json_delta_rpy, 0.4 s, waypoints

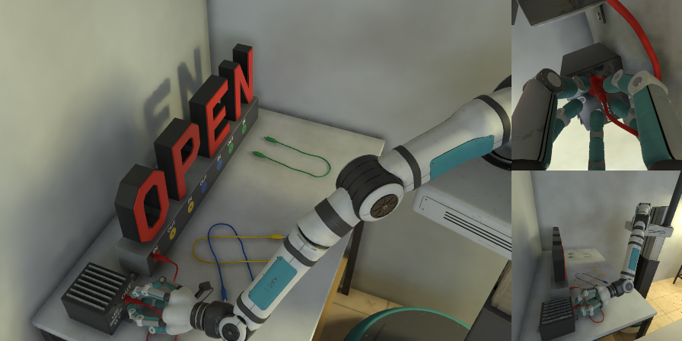R 585 620 51, 93 29 -21, -35 88 -31, 35, tips 0 -26 146, 24 -8 147, 15 21 147, -15 20 146, -25 -8 147. Base. Camera -34 978 1117, 44 -56 -70, -78 -62 0

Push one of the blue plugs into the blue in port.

{"arm": {"position": {"x": -31.0, "y": -10.4, "z": 26.9}, "rotation": {"roll": 0.1, "pitch": 2.4, "yaw": -0.2}, "thumb": {"thumb_x": 0.0, "thumb_y": 0.6, "thumb_z": 0.3}, "index": {"index_x": 0.0, "index_y": 0.1, "index_z": 0.2}, "middle": {"middle_x": 0.0, "middle_y": -0.1, "middle_z": 0.1}, "ring": {"ring_x": -0.2, "ring_y": 0.1, "ring_z": 0.0}, "little": {"little_x": -0.1, "little_y": -0.2, "little_z": 0.0}}, "base": {"forward": 0.2, "left": 0.1, "turn_left": 0.0}}
